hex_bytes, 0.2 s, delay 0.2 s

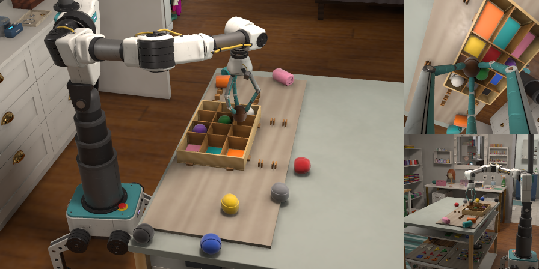R 85 1027 1678, -1 100 0, -96 -1 27, 38, tips 0 -25 199, 22 13 199, -22 13 199. Base. Camera 1158, -2 56 83, 100 4 0

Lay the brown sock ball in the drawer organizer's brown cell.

7FD7FE80A800800800DF4800800800800800800800800800800800800
